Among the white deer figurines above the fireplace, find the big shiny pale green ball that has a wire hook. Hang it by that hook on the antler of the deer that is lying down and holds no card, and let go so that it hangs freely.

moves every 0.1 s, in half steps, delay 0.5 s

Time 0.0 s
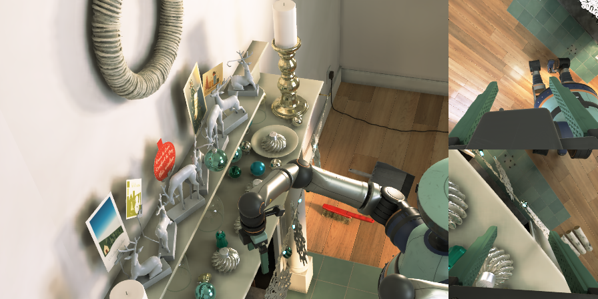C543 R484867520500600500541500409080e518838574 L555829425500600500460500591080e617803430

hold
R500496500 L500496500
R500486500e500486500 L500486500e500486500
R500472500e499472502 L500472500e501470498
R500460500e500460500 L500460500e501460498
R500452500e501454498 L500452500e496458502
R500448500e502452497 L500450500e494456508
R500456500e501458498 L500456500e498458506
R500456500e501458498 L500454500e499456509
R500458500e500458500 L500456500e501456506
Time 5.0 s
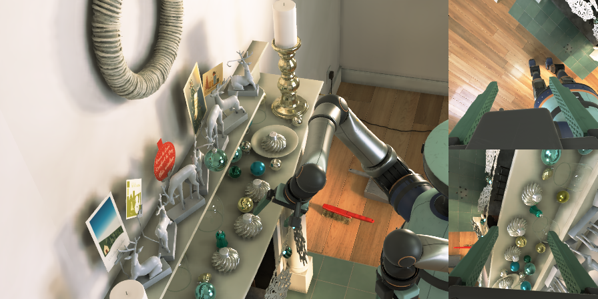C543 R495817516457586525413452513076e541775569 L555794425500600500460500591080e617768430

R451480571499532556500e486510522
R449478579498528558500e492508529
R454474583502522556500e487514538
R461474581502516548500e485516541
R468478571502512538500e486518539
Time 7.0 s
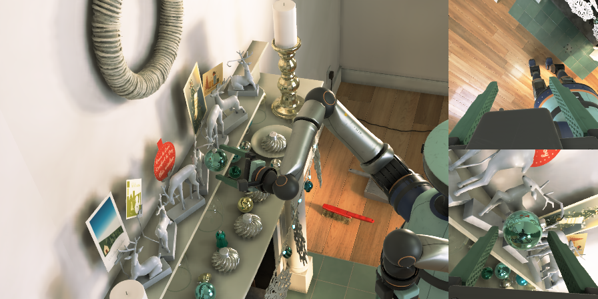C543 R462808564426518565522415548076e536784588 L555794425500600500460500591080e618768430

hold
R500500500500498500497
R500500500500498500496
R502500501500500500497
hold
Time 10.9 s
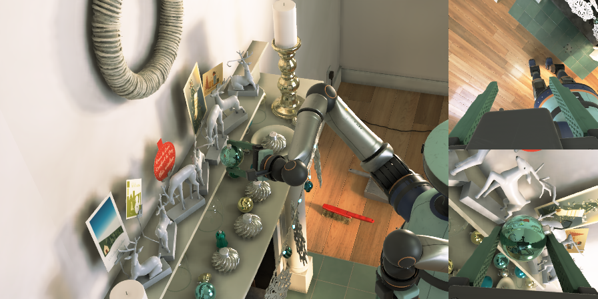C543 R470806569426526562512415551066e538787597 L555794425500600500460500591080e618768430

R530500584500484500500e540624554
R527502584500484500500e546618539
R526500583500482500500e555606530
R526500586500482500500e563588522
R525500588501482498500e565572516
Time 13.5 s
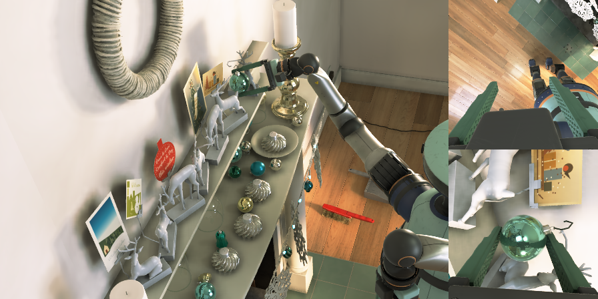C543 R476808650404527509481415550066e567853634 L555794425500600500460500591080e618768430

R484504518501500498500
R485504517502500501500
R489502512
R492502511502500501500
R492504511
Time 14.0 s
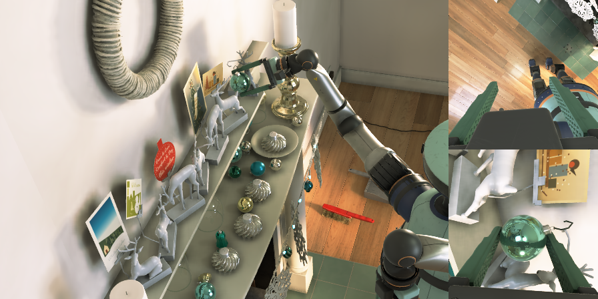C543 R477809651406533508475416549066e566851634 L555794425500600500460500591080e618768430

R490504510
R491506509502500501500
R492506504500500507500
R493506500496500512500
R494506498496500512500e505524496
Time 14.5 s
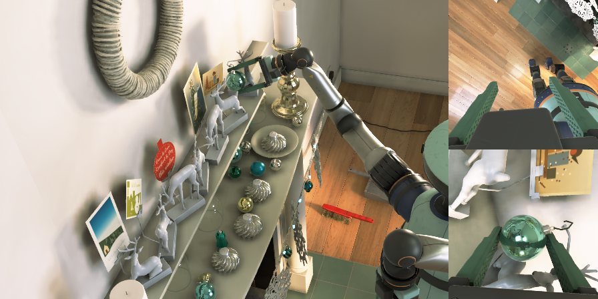C543 R473809655406533508474416548066e565849634 L555794425500600500460500591080e618768430

R496502499499500509500
R498502499499500504500
hold
hold
hold
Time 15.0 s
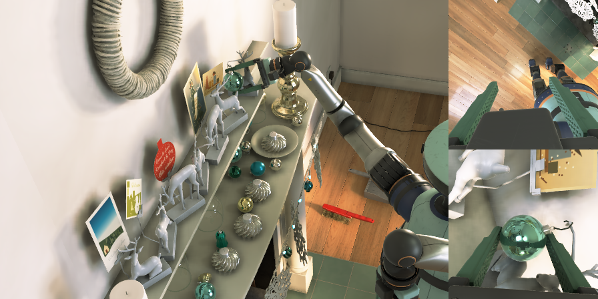C543 R471811656405529508478415548066e566851634 L555794425500600500460500591080e618768430

R500500500500500500510
hold
hold
hold
hold
hold
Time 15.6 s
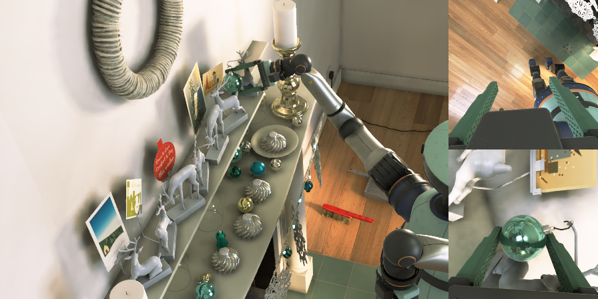C543 R471812656404525508482415549066e567854634 L555794425500600500460500591080e617769430

hold
R506498499
R516496499
R536490499
R554486497
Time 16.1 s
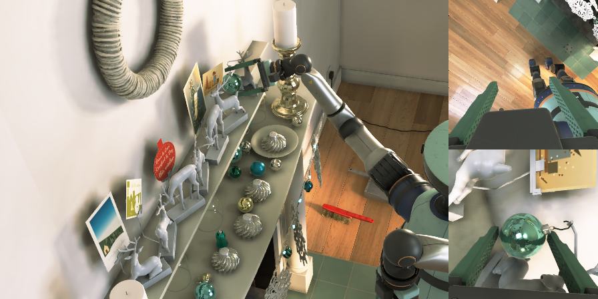C543 R471812656404525508482415549076e567854634 L555794425500600500460500591080e617769430

R568482495
R576478494e507510498
R576480494e502510497
R571482495e503504500
R551488498
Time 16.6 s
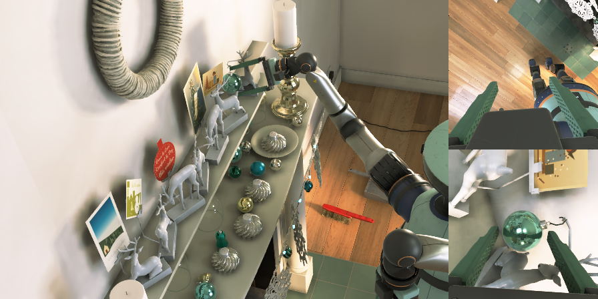C543 R476810656403525508482415549076e568855634 L555794425500600500460500591080e617769430

R528492498
R511496498
hold
hold
R500500500
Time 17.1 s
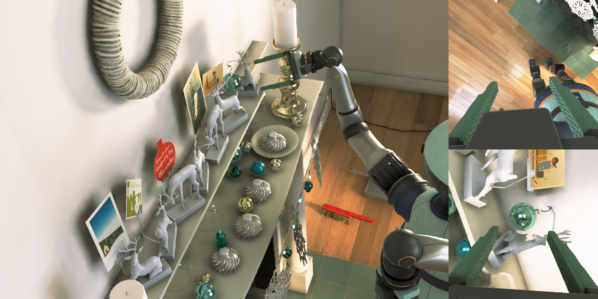C543 R496805654403525508482415549076e570857633 L555794425500600500460500591080e618768430

hold
hold
hold
hold
hold
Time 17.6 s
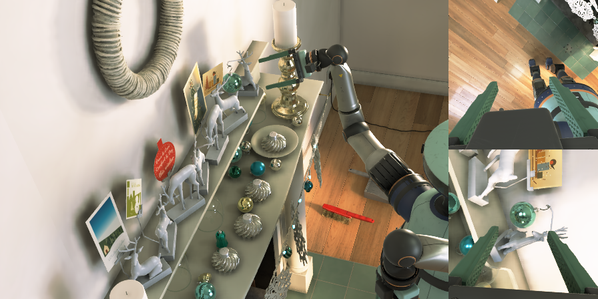C543 R498804654404525508482415549076e570857633 L555794425500600500460500591080e617768430

hold
hold
hold
hold
hold
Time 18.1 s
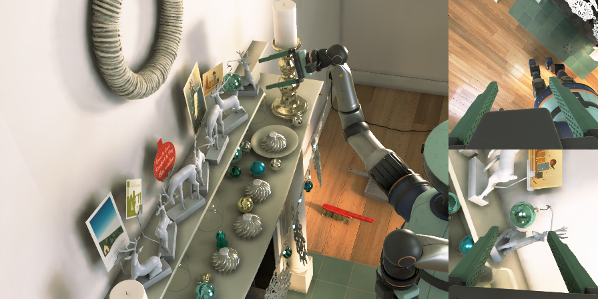C543 R498804654404525508482415549076e570857633 L555794425500600500460500591080e617768430

done
